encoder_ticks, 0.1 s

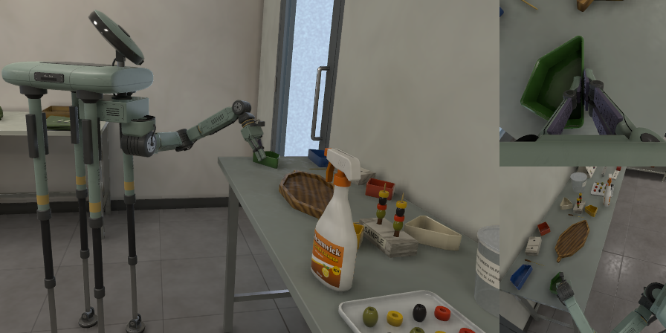R joints -87 78 60 105 83 87 16, 706 229 974, 50 -34 -80, -56 -83 0, 3. Torso joints 618. Base. Camera 963 -1507 1416, -17 95 -27, 98 19 5
1064,2940,2726,3247,2989,3035,2232,3,618,0,0,2048

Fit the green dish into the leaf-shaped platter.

1071,2959,2711,3236,2974,3044,2226,0,618,0,0,2048
